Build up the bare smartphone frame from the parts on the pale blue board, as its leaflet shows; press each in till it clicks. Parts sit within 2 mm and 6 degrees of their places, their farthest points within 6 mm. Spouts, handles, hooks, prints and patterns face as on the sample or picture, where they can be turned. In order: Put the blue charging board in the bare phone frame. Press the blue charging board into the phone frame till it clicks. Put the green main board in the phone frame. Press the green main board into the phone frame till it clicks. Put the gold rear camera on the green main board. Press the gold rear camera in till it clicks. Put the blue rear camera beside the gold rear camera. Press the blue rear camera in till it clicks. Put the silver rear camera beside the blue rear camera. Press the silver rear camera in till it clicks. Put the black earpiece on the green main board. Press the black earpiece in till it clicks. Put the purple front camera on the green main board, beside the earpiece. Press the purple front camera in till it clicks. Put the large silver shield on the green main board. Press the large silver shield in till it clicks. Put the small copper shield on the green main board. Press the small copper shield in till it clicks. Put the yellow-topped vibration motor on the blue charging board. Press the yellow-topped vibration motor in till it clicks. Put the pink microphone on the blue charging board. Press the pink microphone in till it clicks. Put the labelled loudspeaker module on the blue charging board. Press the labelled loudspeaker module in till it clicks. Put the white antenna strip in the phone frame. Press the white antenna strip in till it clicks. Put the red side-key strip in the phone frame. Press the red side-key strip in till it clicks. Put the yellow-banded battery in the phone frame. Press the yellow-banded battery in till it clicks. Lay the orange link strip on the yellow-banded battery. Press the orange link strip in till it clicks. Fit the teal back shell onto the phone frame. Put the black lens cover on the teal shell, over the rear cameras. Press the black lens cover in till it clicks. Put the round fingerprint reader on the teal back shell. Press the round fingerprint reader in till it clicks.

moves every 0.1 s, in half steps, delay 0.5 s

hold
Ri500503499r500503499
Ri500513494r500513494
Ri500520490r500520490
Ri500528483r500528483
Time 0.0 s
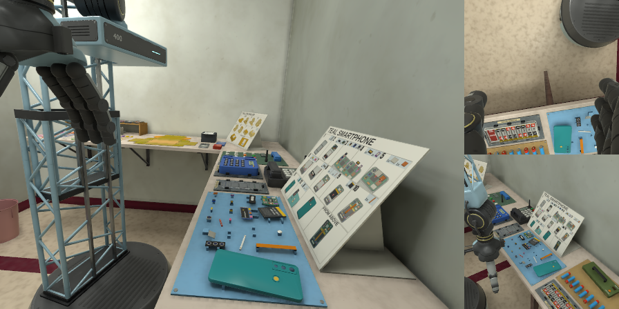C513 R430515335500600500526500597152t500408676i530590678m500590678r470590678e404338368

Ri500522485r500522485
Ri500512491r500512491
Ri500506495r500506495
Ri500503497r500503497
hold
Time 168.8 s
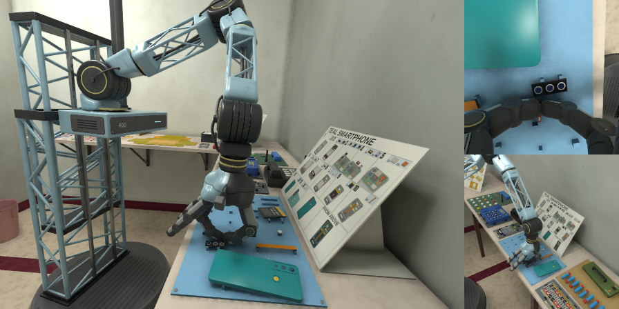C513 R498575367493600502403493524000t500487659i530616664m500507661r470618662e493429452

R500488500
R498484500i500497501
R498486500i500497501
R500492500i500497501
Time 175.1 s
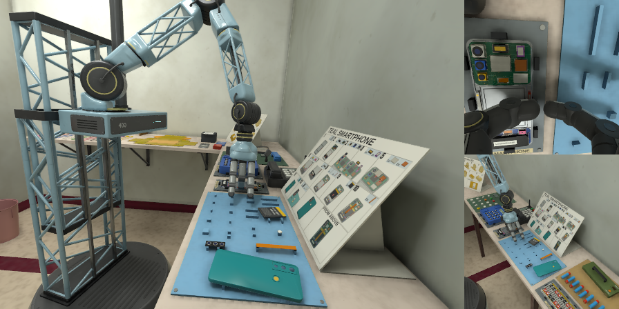C513 R512573445500599488495488401004t500486657i530625657m500513660r470624657e472403492

Rt500494506
R499508496t500491507m500502500
R499498496t500487507m500506500
R501484494t500482507m500509500
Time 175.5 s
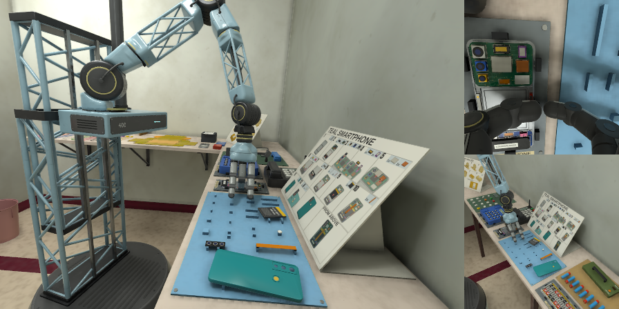C513 R512574445500599488495488401001t500488654i530625657m500513660r470624657e473404491

R508466483500498500500t500478505m500511500
R518454465500494500500t500481502m500512500
R531462435504490501500t500491498m500512500
R542478411506486501500t500495499m500512502
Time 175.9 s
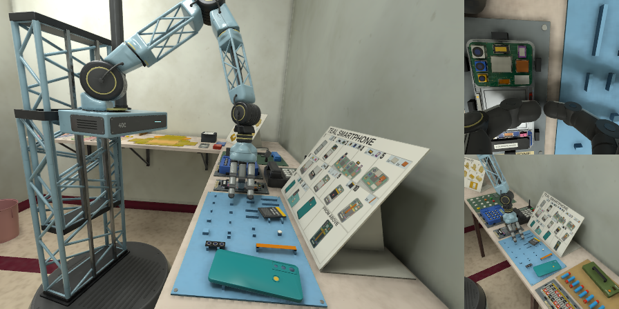C513 R512574445500599489495489401002t500487655i530625657m500513660r470624657e473403491

R549492396508482500500m500509503e531514417
R552498393508482500500t500498501
R549498398508484500500m500502501
R545500405508484500500
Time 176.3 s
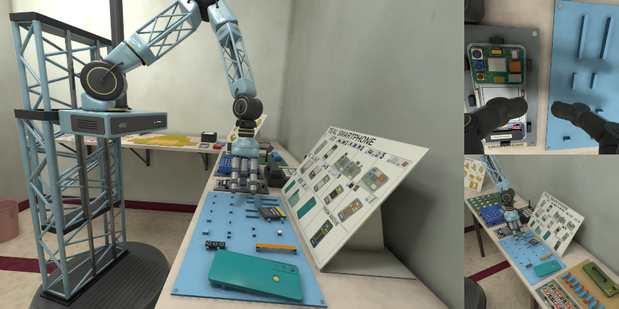C513 R513569442500599489496489401030t500469661i530625657m500522660r470624657e470400490

R535504424506486499500
R527512442504490501500
R518514465
R508512483500498498500
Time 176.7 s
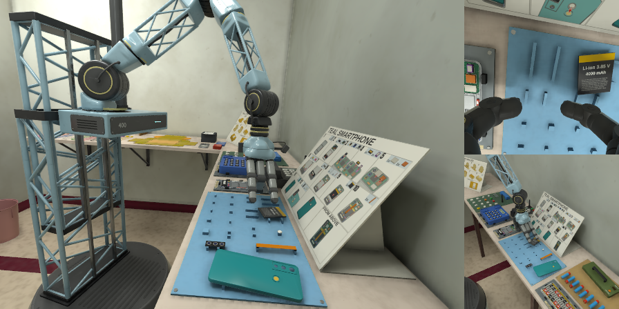C513 R524565420500600494509494401051t500462660i530625657m500536663r470624657e475402473

R503506495
hold
hold
hold
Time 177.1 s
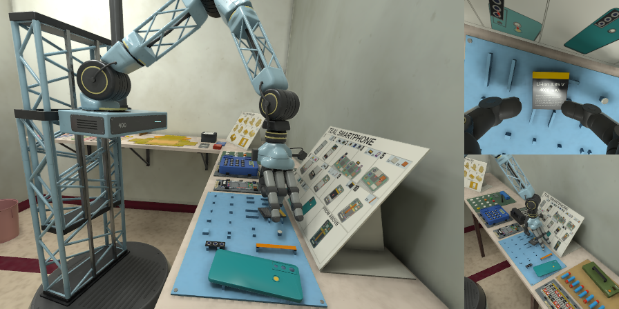C513 R532566403500600500520500402052t500461661i530625657m500536663r470624657e480408457

R500510502
R500520502
R502522502
R502518502
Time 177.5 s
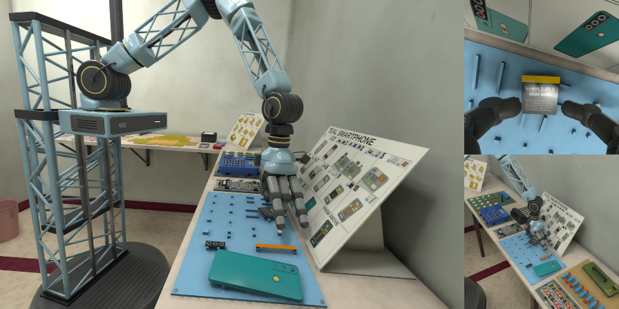C513 R533568400500600500521500402052t500461661i530625657m500537663r470624657e481410455

R500512500
R498508500
hold
R500500500
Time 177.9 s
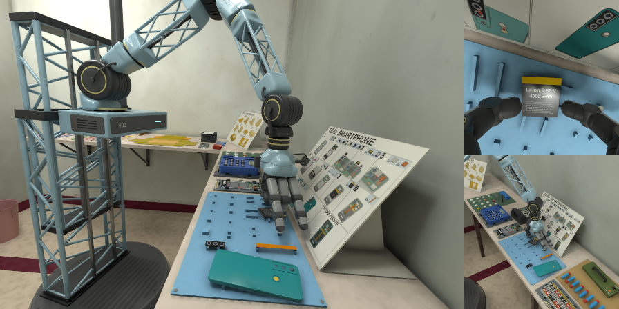C513 R533570401500600500521500402052t500461661i530625657m500537663r470624657e482411454

hold
hold
Rt500503497m500498497
Rt500503498m500499500
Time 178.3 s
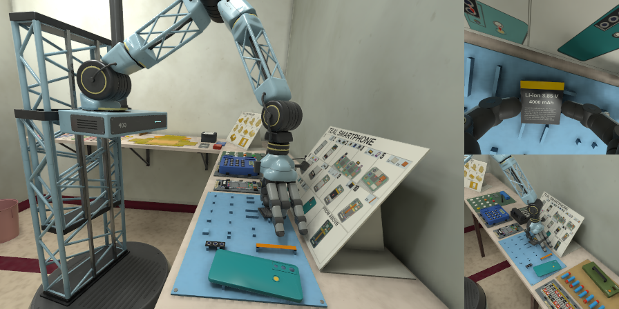C513 R533573401500600500521500402052t500461661i530625657m500537663r470624657e483413454

Ri500498501m500497500r500497502
Ri500497503m500498500r500494505
Ri500496503r500494505
Ri500493505
Ri500495504r500495504
Ri500495504
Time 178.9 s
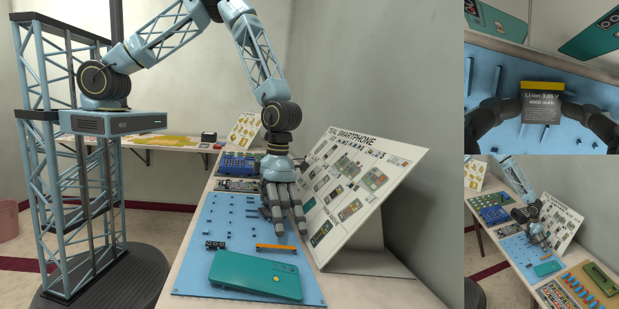C513 R533573401500600500521500402049t500463659i530625657m500535662r470624657e483413453

Rr500496503
R500498500t500502499i500496503m500498500
R500492500t500503499i500496503m500497499r500496503
R498482502500502500500i500495503r500494504
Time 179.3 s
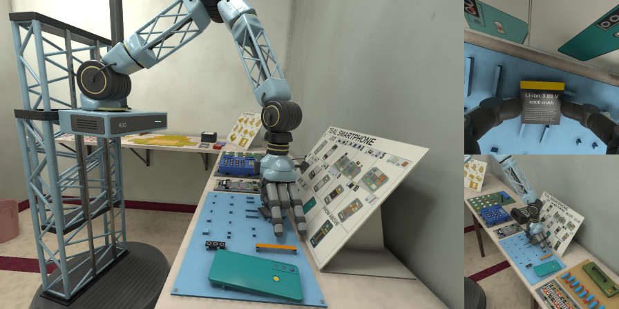C513 R533573401500600500521500402049t500463659i530619661m500535662r470618662e483413454

R492472517i500495503r500494504
R486468536500504500500i500496503r500495503
R474480564500508500500i500496502m500497499
R465494586500510500500r500497501
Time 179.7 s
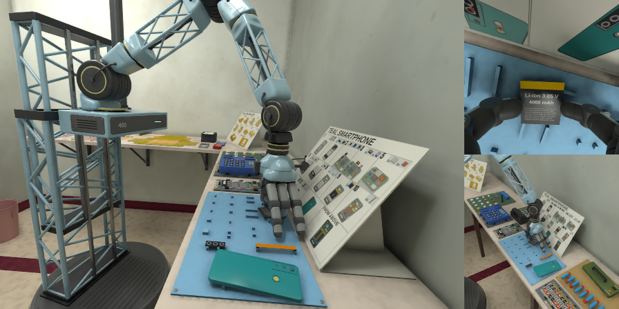C513 R533573401500600500521500402049t500463659i530614665m500535662r470614665e483413454

R457500603498512502500e477476575
R453500613498514502500e473476584
R452500616498514502500e470476579
R453500613500514500500e467478575
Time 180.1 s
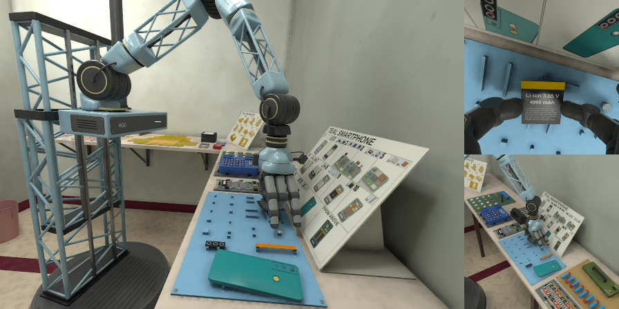C513 R531568405501600500519500402048t500464659i530609669m500535662r470608669e480408457

R457500605500512500500e468482571
R461502594500510502500
R470506573500508502500
R476512552500506500500
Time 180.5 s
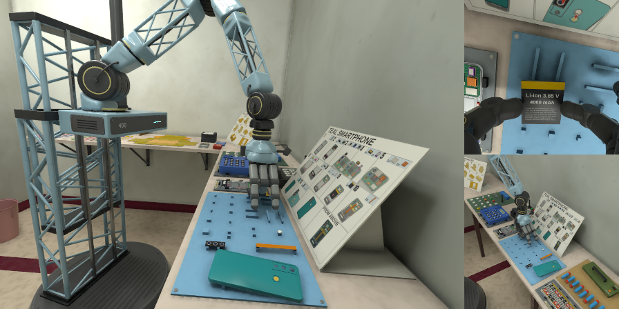C513 R524567423501600499511498401048t500464659i530605670m500535662r470605670e475402472

R487514530500504500500
R493512513
R499506504
R500500500502500500500
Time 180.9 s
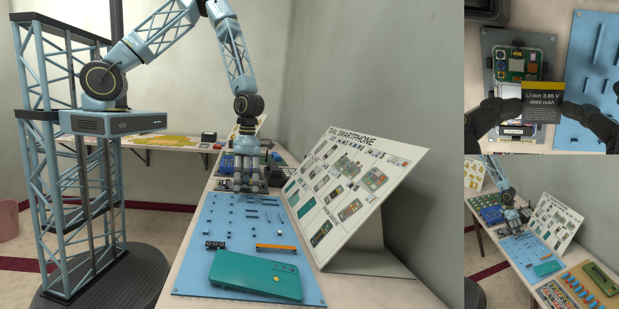C513 R513567449501600497500497400048t500464659i530606670m500535662r470605670e468398487

hold
hold
R500508500
R498516500500502500500
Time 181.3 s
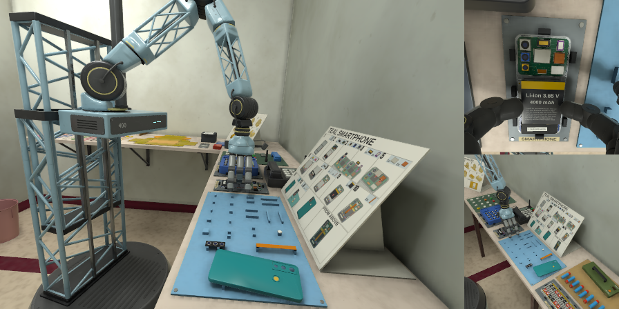C513 R510570457500600497496497400048t500464659i530606670m500535662r470605670e467398492

R498516500
R500510500
R500504500
hold
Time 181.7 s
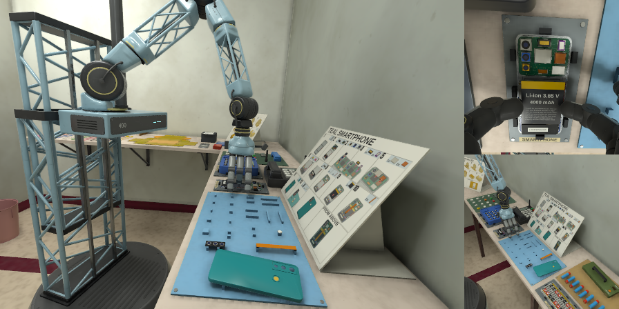C513 R510570457500600497496497400048t500464659i530606670m500535662r470605670e467398492

hold
Rt500501500m500498500
Rt500501500m500499500
Rt500499501m500501501
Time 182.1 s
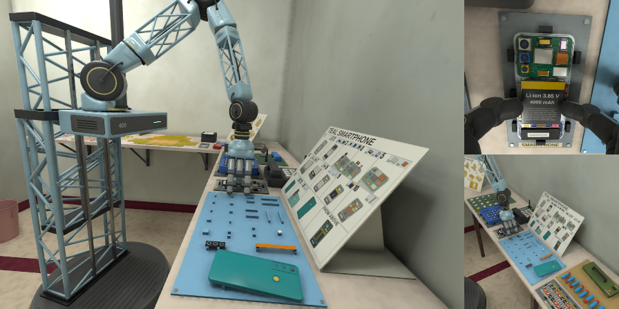C513 R510573457500600497496497400048t500464659i530606670m500535662r470605670e469400491

Rm500501502
R500498500t500498502m500502502
R500494500m500501501
R499492496t500499502
R498494489500500500500t500500501i500505497r500506497
R500496480498500502500t500499500i500511493r500511493
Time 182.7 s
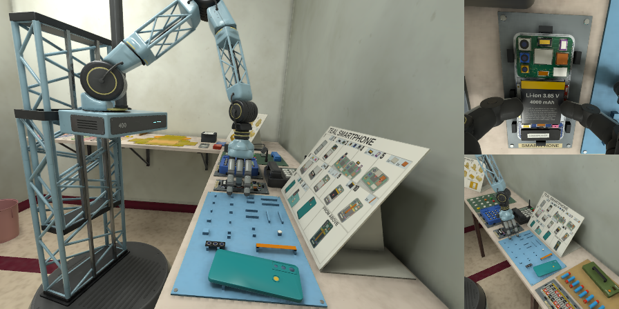C513 R510573457500600497496497400048t500464659i530606670m500535662r470605670e469400491

R501496469496500501500t500499500i500512492m500501500r500512492
R499496465494500499500i500511492r500511492
R498496463494500499500i500509493r500509494
R498500471r500507495
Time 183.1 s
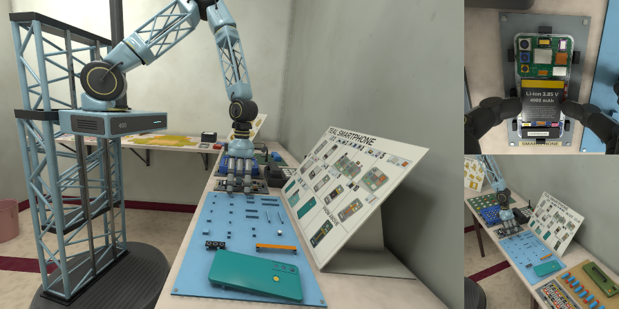C513 R510572457500600497495497400051t500462661i530606670m500536664r470605670e469399491

R499508485i500504497
R498514498
R500516502
R500520500t500498502
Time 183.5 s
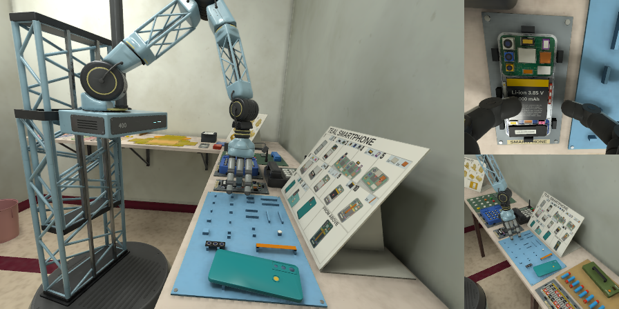C513 R510571451500600494495494400052t500461662i530618662m500537664r470617663e469399490

R498524498r500501499
R499524496t500496504
hold
R499520496496500501500t500495507
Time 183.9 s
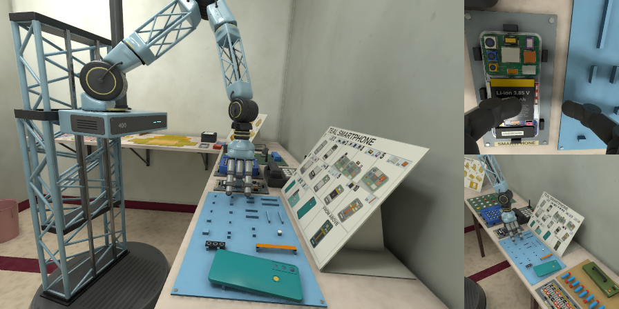C513 R509572447500600493496493400052t500462661i530625657m500537664r470624658e470400488

hold
Rt500495508
R499512496t500502502m500496496
R499500496t500506500m500493496
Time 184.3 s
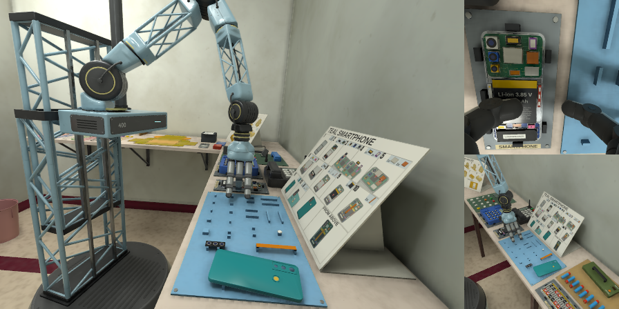C513 R510573448500600495496495400051t500463657i530625657m500537664r470623658e471401486

R501484488494492501500t500510500m500490497
R503462476496478501500t500510499m500490499
R506456462498462500500t500507499m500489499
R512472445498444500500t500508500m500489500
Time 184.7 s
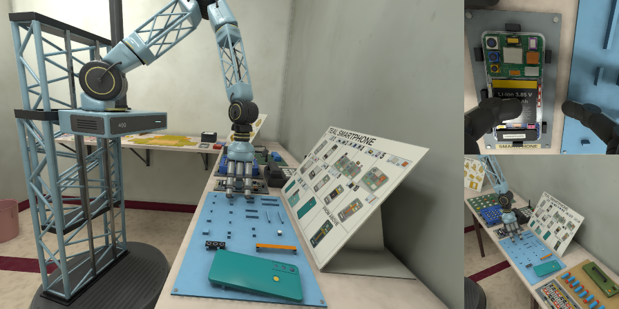C513 R510573448500600496496496400051t500463658i530625657m500537664r470623658e471400485

R515488432500432500500t500509500m500495500
R515496432500430500500t500508500m500495500
R515498432500432500500t500498499m500498499r500501499
R515500432500432500500t500497499m500499500
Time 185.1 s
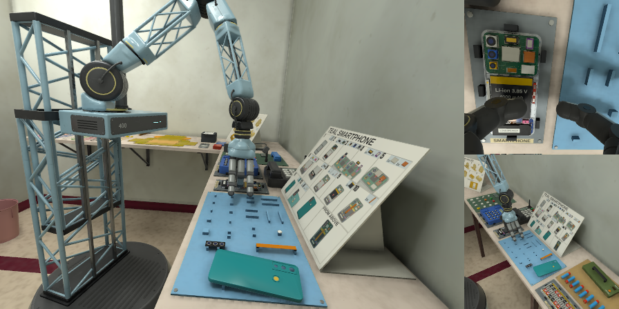C513 R510569445500600494503494400034t500470658i530625657m500528660r470623658e469398486

R513500431502430500500t500500499m500498500r500502498
R513498429502430500500t500500499m500499500r500502498
R515498430500428500500t500503499i500498502m500496498r500500499
R518500428500426500500t500503500i500500499m500499500r500502498e492510416
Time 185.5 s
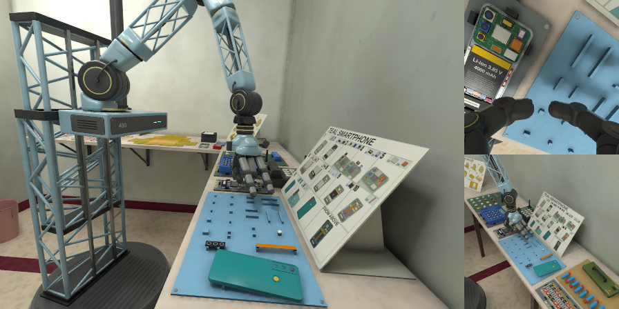C513 R512565434503600494543494410018t500478658i530625657m500519660r470623658e467394469

R517500424500424502500t500501500
R515500421500422502500t500501501
R518500420500418500500
R518500418500416500500t500502500i500503497m500497499r500502498
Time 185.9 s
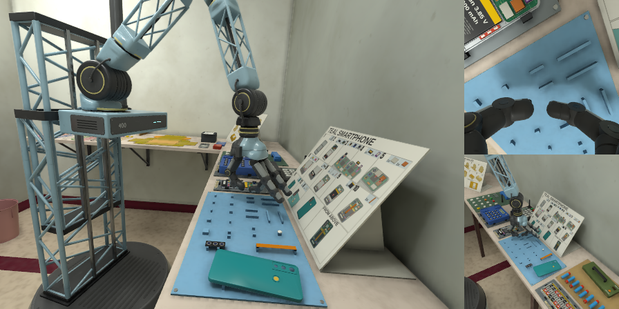C513 R516565417505600497587495451015t500478657i530625657m500516660r470622659e466394448

R518500418500416500500i500505495m500501500r500504497
R518500418500416500500t500502500i500503497m500501500r500505496
R518500416500416502500i500503497r500504496
R518500418500416502500i500506495
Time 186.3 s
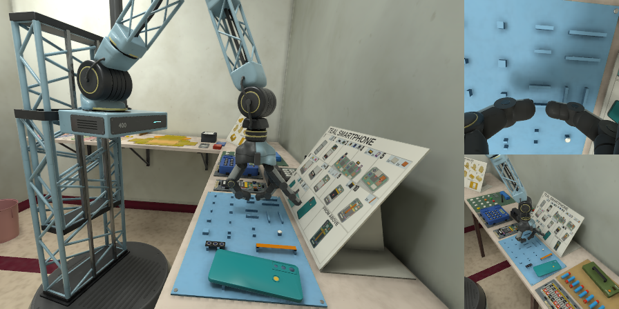C513 R519565401504600500600496507012t500480657i530620661m500515660r470621660e464397430

R516500426498424500500r500501499
R514502436498432498500r500504496
R513506450498446500500r500504496
R509512461498460500500
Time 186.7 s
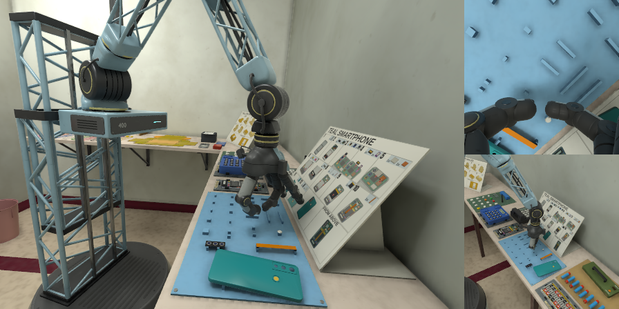C513 R523565383503600502575496566011t500481658i530619662m500515660r470623658e459403409

R505514477500476500500
R503510488500488500500r500503497
R503506497r500503497
hold
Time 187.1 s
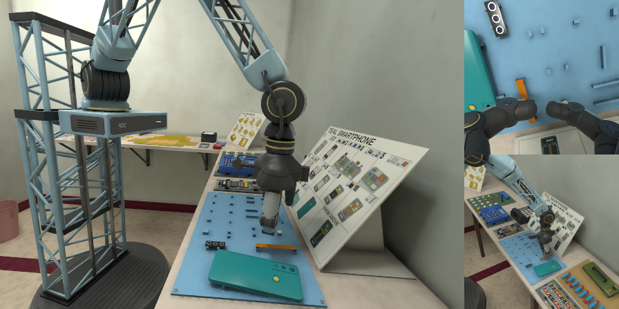C513 R527565367500600503525497597011t500482658i530624658m500516660r470622659e454411394

hold
R502510502r500503497
R505520505
R505524505
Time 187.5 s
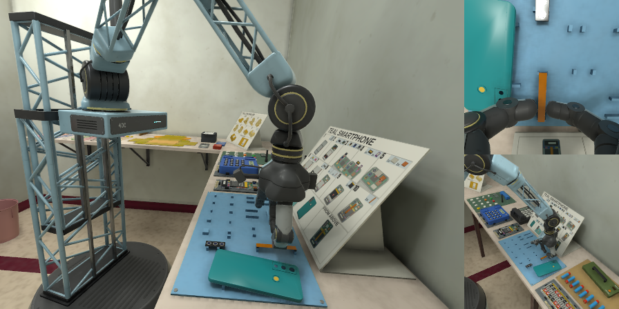C513 R528568360499600503504497600011t500482658i530625657m500516660r470622660e453416388

R502518502r500503497
R500512502
R500508500
Rr500503497
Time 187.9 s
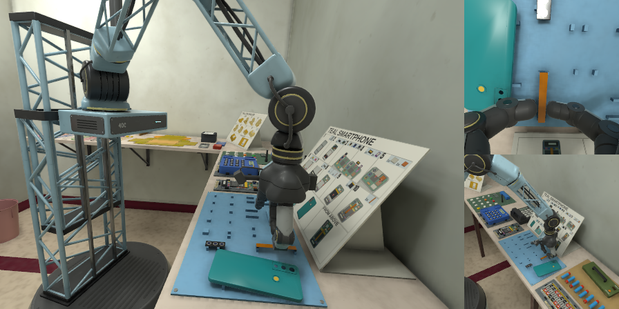C513 R528569360500600503504497600011t500482658i530625657m500516660r470621660e454416388

hold
Rr500503497
Rr500503497
Rt500502500m500499500r500507494
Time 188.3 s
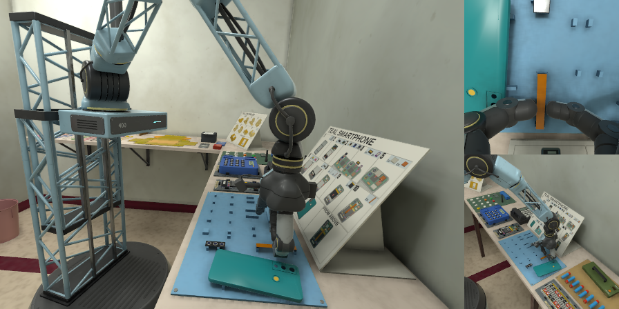C513 R529573361500600503504497600011t500482658i530625657m500516660r470619662e455419388

Rt500505500m500495500r500508493
hold
Rt500504500m500495500
Rt500504500m500495500
Rt500499499m500499499
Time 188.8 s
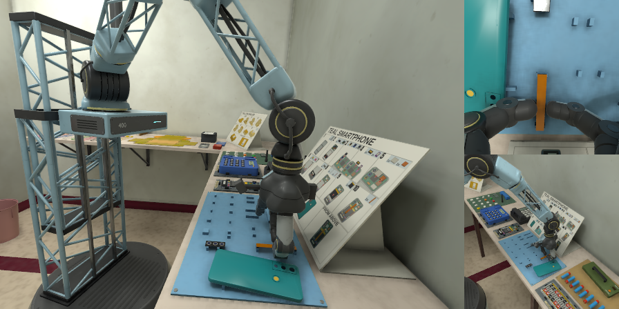C513 R529573361500600503504497600011t500482658i530625657m500516660r470617664e456419388

Rt500500499i500498502r500501499
Ri500497503m500499498r500500499
Rt500502499i500496503m500497499r500499500
Ri500497503
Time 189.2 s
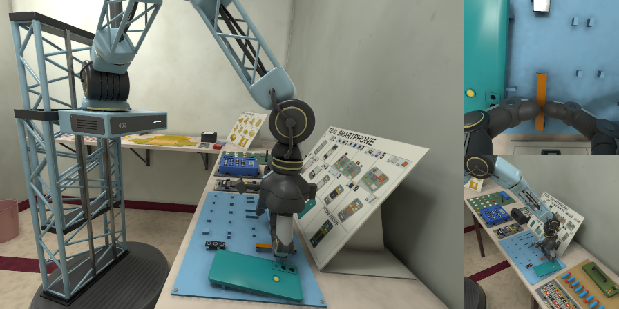C513 R529573361500600503504497600002t500486658i530625657m500512660r470621660e456419388

Ri500498502r500502498
Ri500496503
R500492500i500498501
R500480502
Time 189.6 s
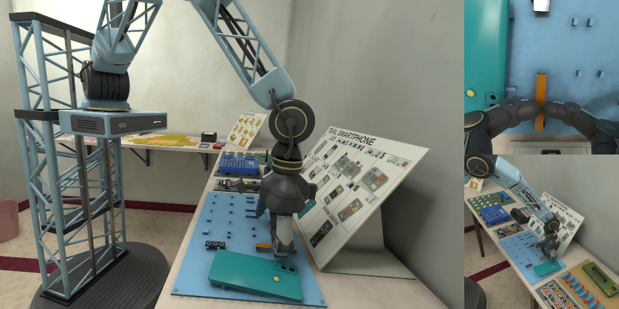C513 R529573361500600503504497600002t500486658i530622659m500511660r470619662e456419388

R497466512500510498500
R494458525500522500500
R491468549500544500500
R487486571500564500500
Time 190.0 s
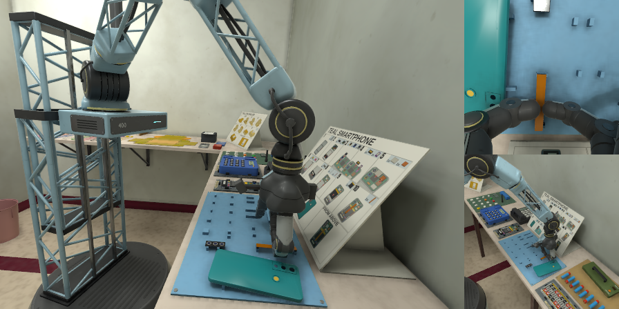C513 R529573361500600503504497600002t500486658i530617664m500511660r470615665e456419388

R484496584500578500500e525458581
R482498592502586500500e529460590
R481500594502588500500e527464592
R481500594500586502500e525468591
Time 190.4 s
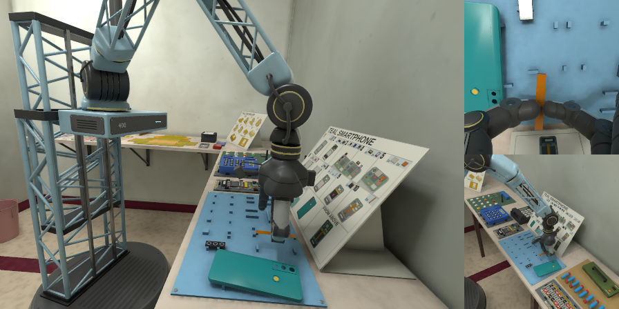C513 R528567364500600502512498599002t500486658i530613667m500511660r470614666e454414391

R480500592500586502500e523472593
R482498592502584500500e520476595
R483500588502582500500e519480592
R483500586500580500500
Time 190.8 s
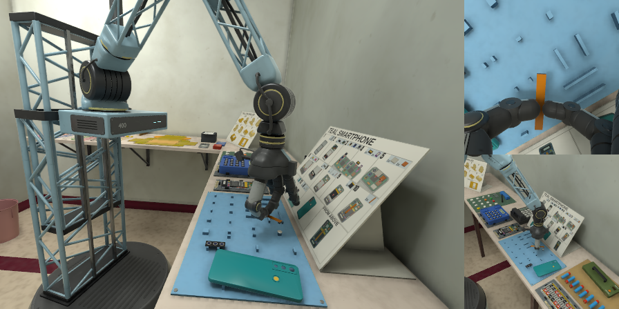C513 R525565384502600502570497571002t500486658i530613667m500511660r470614666e459404408

R483500586500578502500
R484500584502576502500
R484500582502576500500
R482500580500574500500
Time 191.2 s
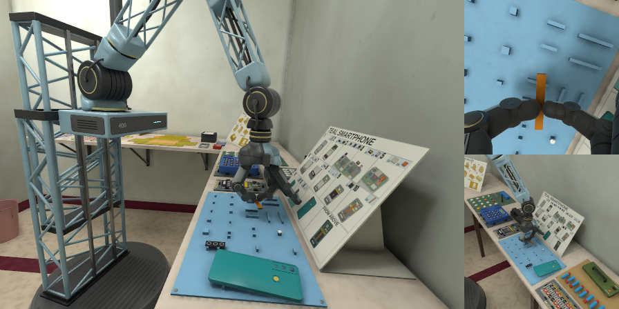C513 R521565401503600501598497522002t500486658i530613667m500511660r470614666e464398428

R484500582500574502500
R486500581500574502500
R485502579500572500500
R483504576500570500500
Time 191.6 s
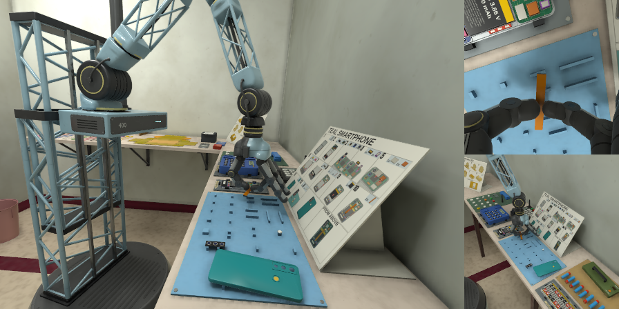C513 R518565420502600499593497462002t500486658i530613667m500511660r470614666e467395448

R484506574500568500500
R488514565500560500500
R491522549502546500500
R494522529502528500500
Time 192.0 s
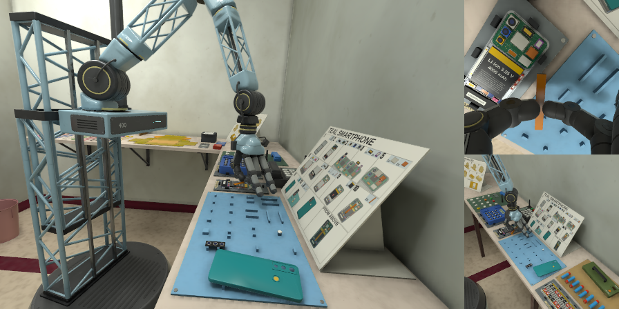C513 R514565440501600498551497414002t500486658i530613667m500511660r470614666e467394469

R497518512500512500500
R500510502
hold
hold
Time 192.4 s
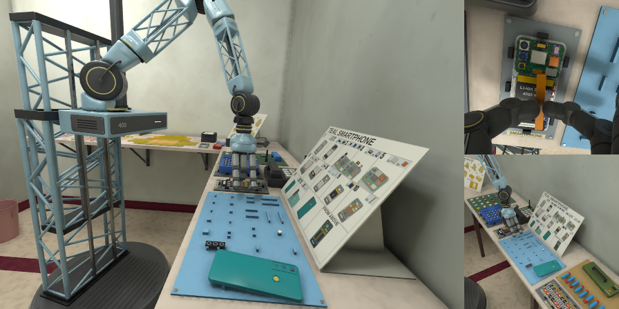C513 R511566454500600497509497400002t500486658i530613667m500511660r470614666e466395486

hold
R497508495
R493516492500498500500
R495516495
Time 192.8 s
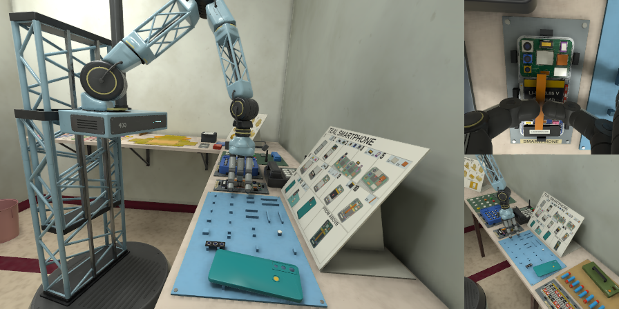C513 R511571458500600497496497400002t500486658i530613667m500511660r470614666e468398490

R498510498
hold
hold
Ri500504497
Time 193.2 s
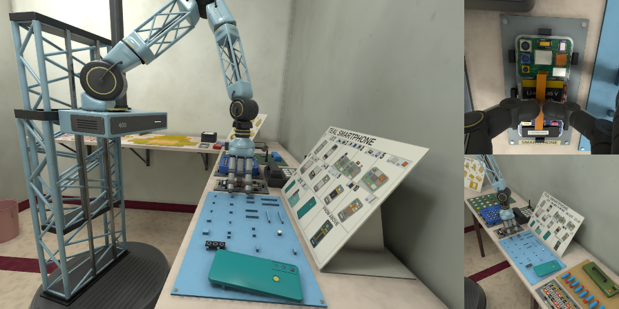C513 R510572457500600497496497400002t500486658i530613667m500511660r470614666e468398489

Rt500501500i500505496m500499499
Rt500498500i500509493m500502500
Rt500497500m500504500r500512490
Rt500496500i500509492m500504500
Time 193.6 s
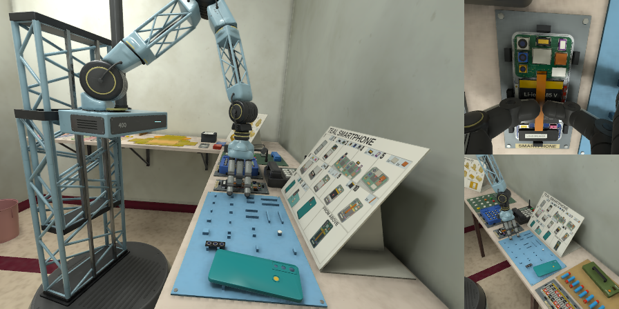C513 R510573456500600497497497400002t500486658i530613666m500511660r470614666e470399488

Ri500505496
Rt500497500i500505496r500503497
hold
hold
Rt500500501r500503497
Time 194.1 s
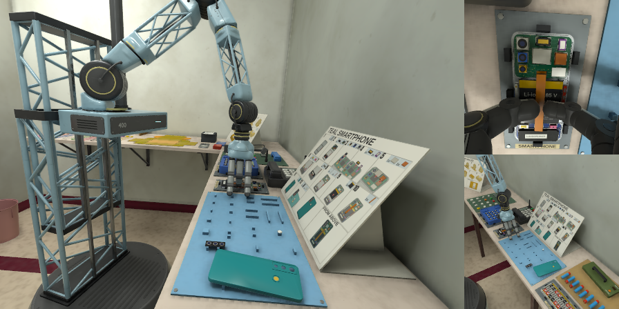C513 R510573456500600497497497400003t500485658i530617664m500512660r470615665e470400488

Rt500501500
Rr500504496
Rt500501500
R500498500
